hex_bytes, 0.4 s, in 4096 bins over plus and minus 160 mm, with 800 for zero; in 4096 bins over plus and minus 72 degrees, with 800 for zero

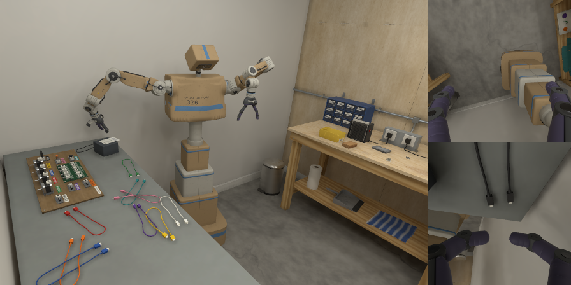R -742 730 1863, 18 90 41, -78 -12 61, 25, tips 0 -21 130, 0 20 131. L 264 548 1794, 0 100 0, -93 0 -38, 126, tips 0 75 146, 0 -74 147. Base. Camera 814, 2 38 92, 100 -6 0

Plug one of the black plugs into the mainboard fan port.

8C27CD9968017FE7FCCDC800800800800800800800800800800800800000800800800800800800800800800
